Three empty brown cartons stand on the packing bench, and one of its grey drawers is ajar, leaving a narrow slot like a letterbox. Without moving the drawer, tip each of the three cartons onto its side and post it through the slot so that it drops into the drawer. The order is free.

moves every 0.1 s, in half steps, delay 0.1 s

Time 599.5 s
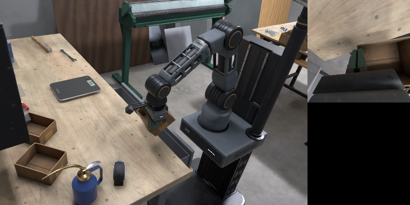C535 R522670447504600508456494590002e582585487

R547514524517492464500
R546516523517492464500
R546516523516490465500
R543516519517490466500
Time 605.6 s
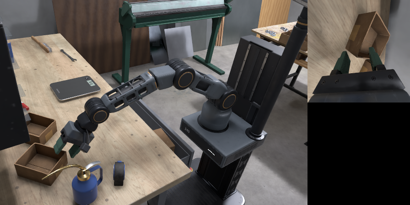C535 R441677411443576469433435463052e540620466

R499532488499498498500
R497534490
R498520497502500499500
R509510508502500496500
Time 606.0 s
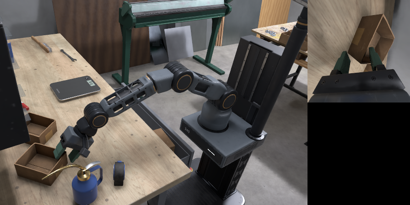C535 R440682409444577468433436462052e539623465

R521504517503500495500
R533498530502502496500
R544498537
R553498545502502499500
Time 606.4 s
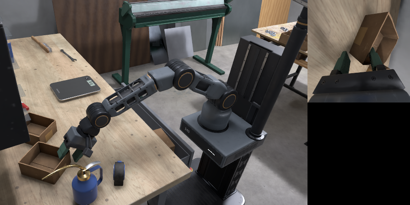C535 R444683412446579469431438462052e541619467

R559500553502504499500
R565500556
R566500558500502500500
R559498553500504500500
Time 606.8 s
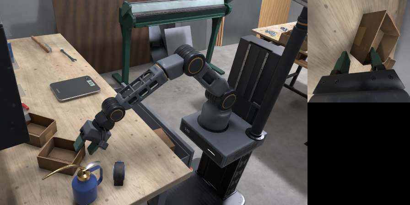C535 R456683423446579471431438463052e549606473

R550500544
R540500535
R531498526502502499500
R517486515
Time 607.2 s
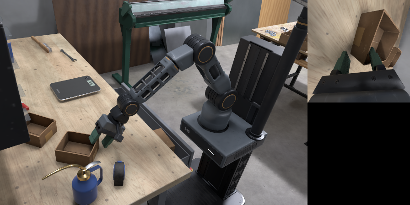C535 R468683432445579471430438464052e557597478

R507472505
R500454500
R499446498
R499462498
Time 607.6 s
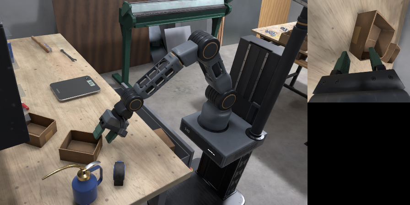C535 R470678434445579472430438465052e561594480

hold
hold
R500500500
R500498500499500498490
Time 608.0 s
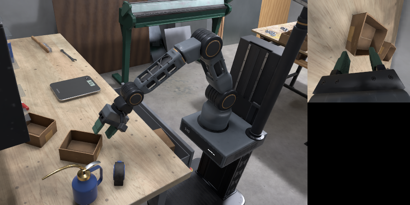C535 R470673434445579472430439464052e563593481

R499494498494504492500
R498488497488506484500
R499482496483510478500
R499476493477510475500
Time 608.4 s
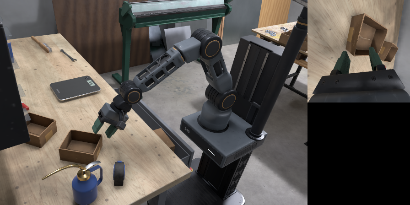C535 R470672434449581470425441469049e562593481

R500474490476512473500
R497474490478512472500
R496474488478512472500
R496476488476512473500
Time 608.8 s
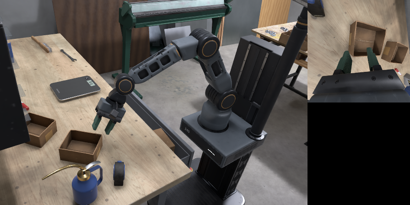C535 R470666432462584460413453485042e560594483

R494484487476512473500
R495492484477510470500
R496508485477510470500
R497518490478512472500
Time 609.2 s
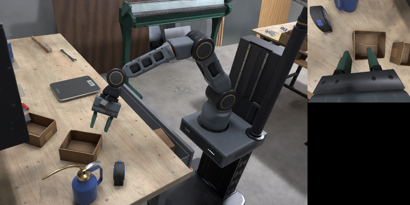C535 R469663429476582448404471499042e556597483

R499522493477512475500
R501524494479510476500
R502520499483510478500
R502514499486508483500
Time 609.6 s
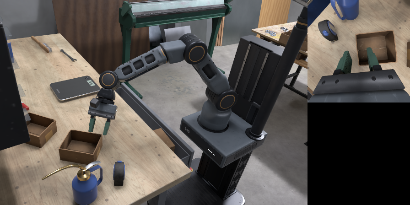C535 R469667427487576437401491510042e550601483

R502508499493504491500
hold
hold
hold
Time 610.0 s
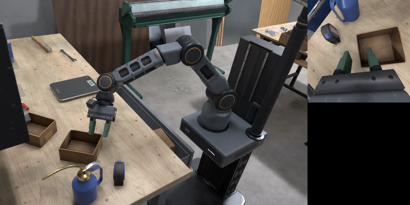C535 R469669427491573433401500514042e548602484

R500516477
R498532456500498500486
R496536450
R497528461500500500474
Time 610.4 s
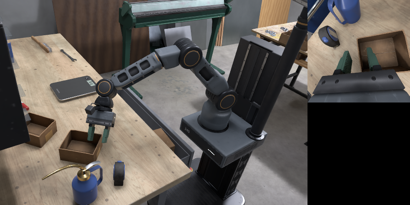C535 R468673421491573432401500513042e547604481

R499518476
R499510486
hold
hold
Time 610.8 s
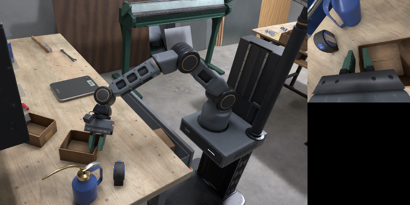C535 R468677416491573432401500513018e545608478

R500500500500500500484
hold
hold
hold
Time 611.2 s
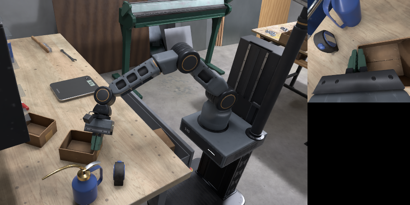C535 R468677416491573432401500513002e544608478

hold
hold
R505478509505504496500
R509456518511508491500
R517448535519512488500
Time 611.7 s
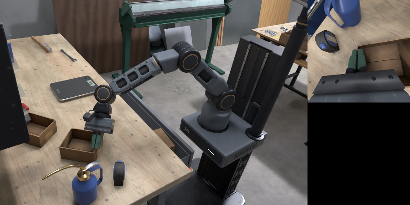C535 R468674417491575434401501515002e545607478

R524458550526514485500
R534470562529516482500
R539478569529516482500
R538488572529516482500
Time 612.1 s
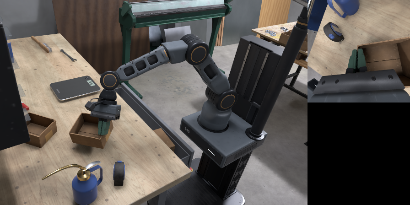C535 R474666428494586450404509527002e552600481

R538494572531516481500
R540498573531518481500
R541500575530518484500
R543504573529516482500
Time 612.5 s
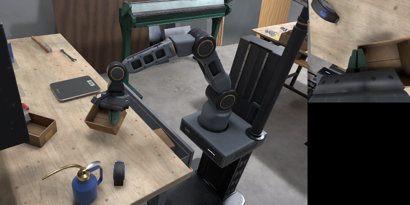C535 R483664444500595469410514542002e558595485

R543506573531516481500
R541508572531518481500
R541510572531518481500
R543512573531516481500
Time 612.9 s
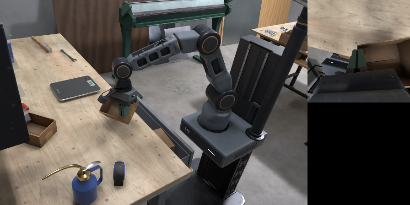C535 R492666459510599489418514556002e563591488

R543514573531516481500
R541516572529516482500
R540518570529518482500
R540522570531518481500
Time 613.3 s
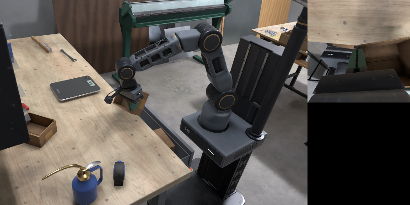C535 R500669474523597508428511568002e564590490

R542524569531516481500
R541528565528516481500
R536528558526516482500
R529528546522514485500
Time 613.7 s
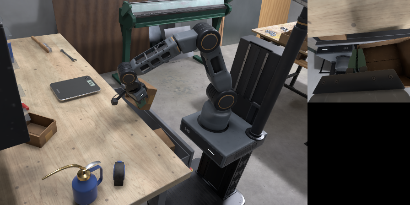C535 R509674488538590524439505579002e563591491

R520526532517510489500
R511516517511504494500
hold
hold
